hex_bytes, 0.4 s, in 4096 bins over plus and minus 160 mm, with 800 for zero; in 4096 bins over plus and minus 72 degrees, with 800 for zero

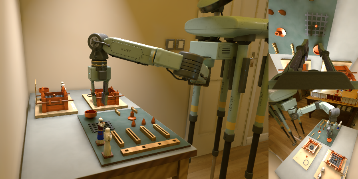R -140 275 857, 0 100 0, -89 0 -45, 30. Base. Camera 383, 1 25 97, 100 -3 0

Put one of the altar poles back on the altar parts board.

2926BF7957FB80182CC02800800800
